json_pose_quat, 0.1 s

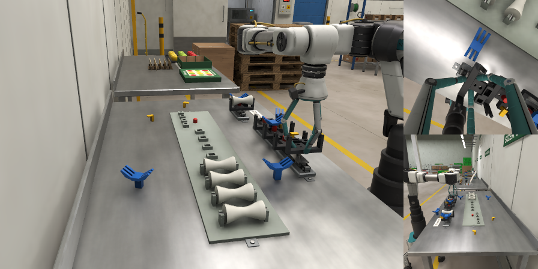R 465 -62 72, 0 0 -100, -38 -92 0, 30, tips 0 -18 199, 20 12 199, -20 12 199. Base. Camera 1168 483 438, -51 -78 -37, -84 55 2
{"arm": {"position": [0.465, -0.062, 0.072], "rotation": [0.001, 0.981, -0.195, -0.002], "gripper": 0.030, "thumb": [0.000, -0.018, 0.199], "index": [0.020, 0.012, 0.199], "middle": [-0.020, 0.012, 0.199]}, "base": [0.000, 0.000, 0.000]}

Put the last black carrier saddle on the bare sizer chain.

{"arm": {"position": [0.465, -0.062, 0.062], "gripper": 0.015, "thumb": [0.000, -0.012, 0.197], "index": [0.006, 0.006, 0.195], "middle": [-0.006, 0.007, 0.195]}}
